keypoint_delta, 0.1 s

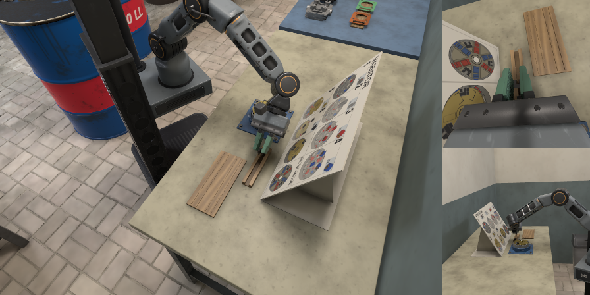R 81 629 476, -39 59 -71, -88 0 48, 15. Base. Camera 706, -4 79 61, 100 5 0

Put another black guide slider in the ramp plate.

R500478535500501501525501484 B500500500
